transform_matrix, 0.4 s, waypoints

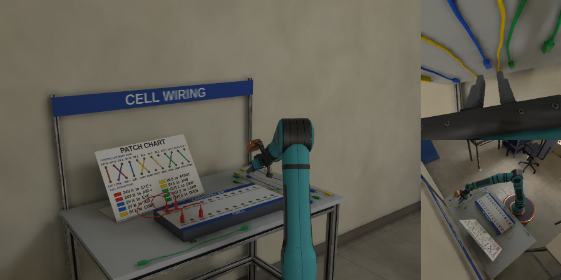R 790 -440 43, 78 1 -63, -1 100 1, 23. Camera -680 878 694, 79 -57 -24, -59 -81 -2
matrix: -0.629 -0.012 0.777 0.790 -0.003 1.000 0.014 -0.440 -0.777 0.006 -0.629 0.043; gripper: 0.023

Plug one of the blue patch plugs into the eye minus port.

matrix: -0.590 0.012 0.808 0.795 0.006 1.000 -0.011 -0.441 -0.808 -0.002 -0.590 0.017
